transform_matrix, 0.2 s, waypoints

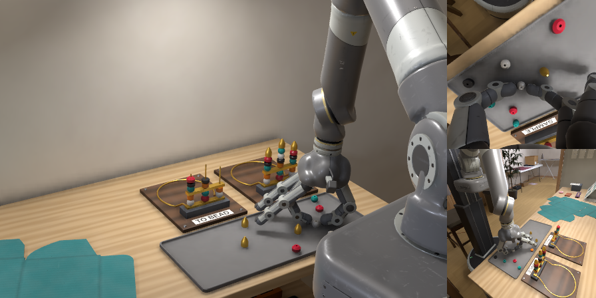R 519 -279 15, 3 4 -100, 67 74 5, 17, tips 0 -21 158, 30 124 157, 0 19 160, -30 124 157. Camera -307 724 782, 68 -60 -42, -65 -76 3
matrix: -0.741 0.670 0.033 0.519 0.671 0.740 0.039 -0.279 0.002 0.051 -0.999 0.015; gripper: 0.017; thumb: 0.000 -0.021 0.158; index: 0.030 0.124 0.157; middle: 0.000 0.019 0.160; ring: -0.030 0.124 0.157

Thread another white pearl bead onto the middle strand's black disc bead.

matrix: -0.742 0.670 0.033 0.519 0.671 0.741 0.039 -0.279 0.001 0.051 -0.999 0.015; gripper: 0.007; thumb: 0.000 -0.016 0.158; index: 0.030 0.125 0.157; middle: 0.000 0.014 0.160
